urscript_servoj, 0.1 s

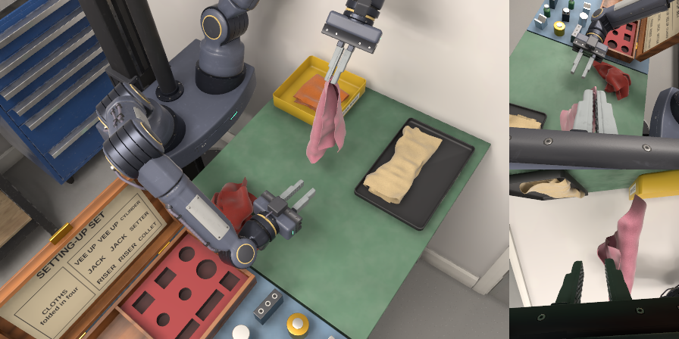R joints 13 52 -3 83 68 80 43, 557 -97 151, 10 99 -9, -99 10 0, 26. L joints 3 31 29 60 9 83 -55, 528 49 384, 0 -71 -71, -97 -18 18, 3. Torso joints 525. Camera 889 -548 1091, -41 38 -83, 78 62 -10
servoj([0.2301, 0.9061, -0.0522, 1.4418, 1.1839, 1.3954, 0.7535]) # right
rq_move(195) # right
servoj([0.0554, 0.5403, 0.4975, 1.0520, 0.1571, 1.4451, -0.9579]) # left
rq_move(247) # left
set_torso([0.525])

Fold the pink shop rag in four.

servoj([0.2098, 0.8950, -0.0409, 1.4746, 1.1983, 1.3643, 0.7429]) # right
servoj([0.0556, 0.5407, 0.4977, 1.0513, 0.1576, 1.4462, -0.9580]) # left
rq_move(255) # left
